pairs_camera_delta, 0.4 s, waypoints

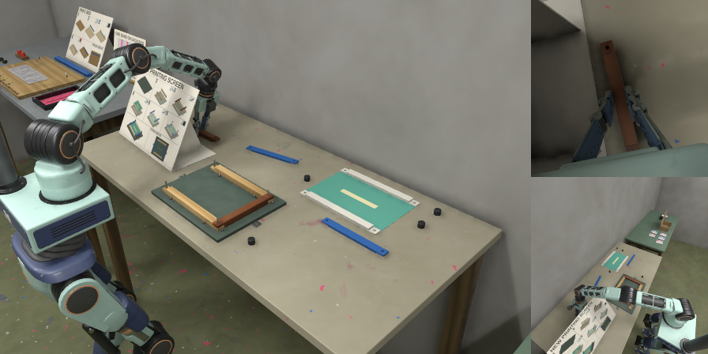R -261 -193 1967, -22 66 72, 73 -38 57, 23. Base. Camera 879, -4 -85 -52

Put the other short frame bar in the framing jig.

position x=+15 y=-25 z=-37 rotation rx=-0.5 ry=+3.8 rz=+4.2 grip=-22 | base forward=+0 left=+0 turn_left=+0.0
